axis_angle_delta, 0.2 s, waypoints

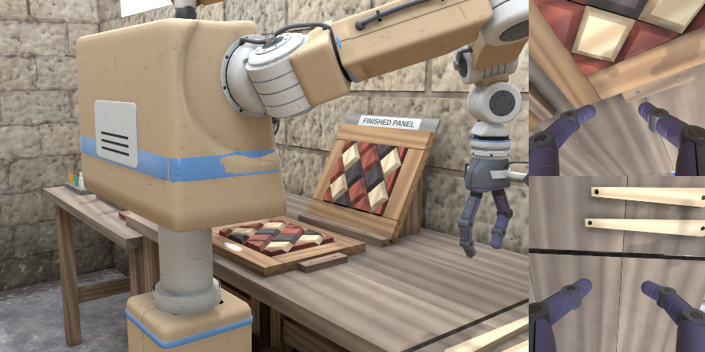R 368 -371 211, -1 0 -100, -100 -1 1, 54, tips 0 -36 146, 0 35 147. L 387 309 174, 9 22 -97, -93 37 0, 46, tips 0 32 146, 0 -31 147. Base. Camera -440 -891 487, 56 81 -17, 82 -57 -1

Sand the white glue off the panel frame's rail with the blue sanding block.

right position: 0.0 0.0 0.0; rotation: -0.71 -0.70 0.05 0.3; gripper: 5.4; thumb: 0.0 0.0 0.0; index: 0.0 0.1 0.0
left position: -1.4 13.2 -0.4; rotation: 0.17 -0.04 0.98 12.2; gripper: 4.7; index: 0.0 -0.1 0.0
base: 0.0 -0.1 0.0
